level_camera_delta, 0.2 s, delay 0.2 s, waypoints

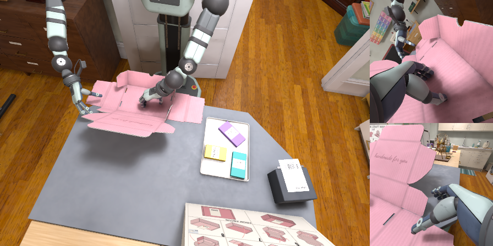R -344 724 464, 70 70 -11, -16 1 -99, 81, tips 13 -11 103, 18 89 104, 3 89 105, -11 90 102. L -110 751 503, -1 100 0, 100 1 -1, 56, tips 13 -4 104, 18 -73 105, 3 -74 105, -10 -75 102. Base. Camera 765, 4 88 47, 100 -5 0

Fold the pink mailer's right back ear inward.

R537501536501503505500t500500500i499501500m500500500r500500500 L503514501501500500501t497497500i500499500m500493502 B500500500
